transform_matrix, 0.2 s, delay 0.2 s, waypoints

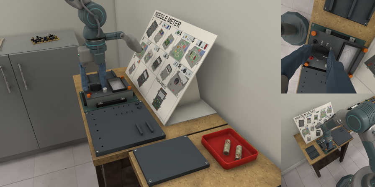R 557 -65 41, 0 0 -100, 98 -21 0, 47. Base. Camera 282 -766 431, 46 73 -50, 84 -55 -3
matrix: 0.213 0.977 0.000 0.557 0.977 -0.213 0.002 -0.065 0.002 0.000 -1.000 0.041; gripper: 0.047
base: 0.000 0.000 0.000

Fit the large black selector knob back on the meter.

matrix: 0.218 0.976 0.002 0.560 0.976 -0.218 0.006 -0.065 0.006 0.001 -1.000 0.047
base: 0.000 0.000 0.001
